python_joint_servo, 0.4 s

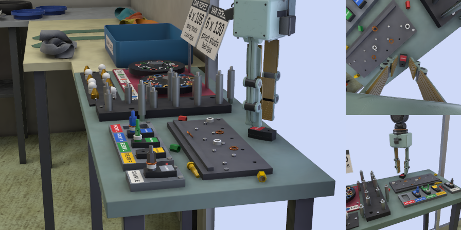R joints 45 49 76 0 54 94, 688 -659 857, 0 0 -100, 66 -75 0, 44. Torso joints 18. Camera -410 -229 1208, 93 -20 -29, -21 -98 0
arm.servo_j([0.786, 0.862, 1.335, 0.000, 0.941, 1.635])
arm.gripper.move(0.044)
torso.move(0.018)

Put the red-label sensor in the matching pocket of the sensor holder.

arm.servo_j([0.786, 0.873, 1.343, 0.000, 0.922, 1.626])
